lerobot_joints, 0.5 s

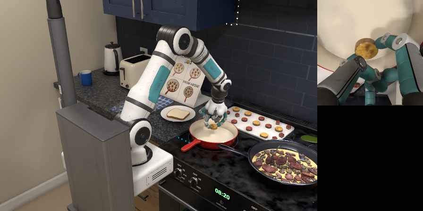R joints 0 32 103 17 41 -78, 617 45 77, 9 19 -98, 41 89 21, 39, tips 0 28 100, 25 -8 146, 16 22 108, -16 22 108, -26 -8 147. Torso joints 751. Base. Camera -538 -758 872, 62 64 -44, 71 -70 -2
{"j1.pos": 0.5, "j2.pos": 31.9, "j3.pos": 103.1, "j4.pos": 17.2, "j5.pos": 41.1, "j6.pos": -78.3, "grip.pos": 25, "thumb_x.pos": 0.0, "thumb_y.pos": 28.2, "thumb_z.pos": 100.2, "index_x.pos": 24.9, "index_y.pos": -7.6, "index_z.pos": 146.3, "middle_x.pos": 16.1, "middle_y.pos": 22.0, "middle_z.pos": 108.1, "ring_x.pos": -16.0, "ring_y.pos": 22.0, "ring_z.pos": 108.1, "little_x.pos": -26.0, "little_y.pos": -7.6, "little_z.pos": 146.8, "t1.pos": 751.0, "forward.pos": 0.0, "left.pos": 0.0, "turn_left.pos": 0.0}

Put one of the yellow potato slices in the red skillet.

{"j1.pos": 0.3, "j2.pos": 33.8, "j3.pos": 102.7, "j4.pos": 17.2, "j5.pos": 40.0, "j6.pos": -78.4, "grip.pos": 24, "thumb_x.pos": 0.0, "thumb_y.pos": 28.1, "thumb_z.pos": 100.3, "index_x.pos": 18.7, "index_y.pos": -6.9, "index_z.pos": 144.2, "middle_x.pos": 16.0, "middle_y.pos": 21.2, "middle_z.pos": 109.0, "ring_x.pos": -15.4, "ring_y.pos": 22.2, "ring_z.pos": 108.7, "little_x.pos": -19.5, "little_y.pos": -6.8, "little_z.pos": 144.1, "t1.pos": 751.0, "forward.pos": 0.0, "left.pos": 0.0, "turn_left.pos": 0.0}
